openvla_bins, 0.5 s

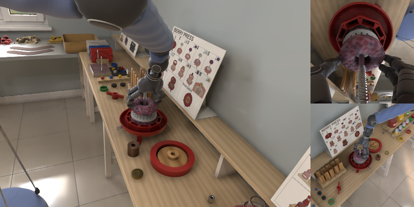R -53 -7 1044, -25 56 79, -94 4 -33, 113, tips 0 -71 177, 15 68 178, -15 60 178. Base. Camera 1452, 8 -86 -50

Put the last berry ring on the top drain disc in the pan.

129 137 133 128 128 128 164 128 128 128 128 128 128 128 128 128 128 128 128
